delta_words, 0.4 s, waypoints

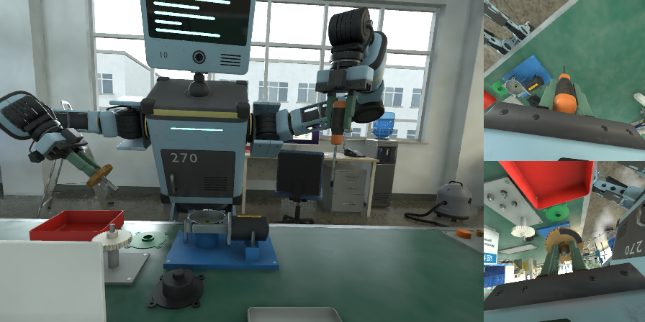R -383 134 629, 74 67 5, -7 -1 100, 21. L 225 -11 577, -1 100 1, 72 1 -69, 29. Base. Camera 318, 1 15 99, 100 -4 0

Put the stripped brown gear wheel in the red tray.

R left 63 down 59 away 7 tipright 9 close 21 L right 0 close 29 B500500500
